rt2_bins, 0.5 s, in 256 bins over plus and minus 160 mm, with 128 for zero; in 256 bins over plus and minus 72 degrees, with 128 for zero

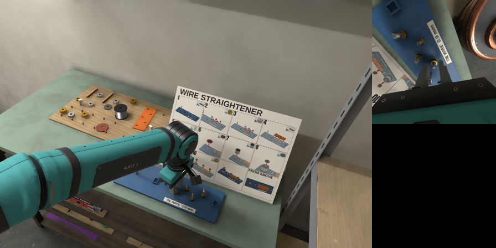R 447 -357 44, 0 0 -100, -80 60 0, 23. Camera -41 -347 763, 74 -4 -67, 1 -100 7

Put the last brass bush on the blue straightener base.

0 182 181 148 128 128 128 201
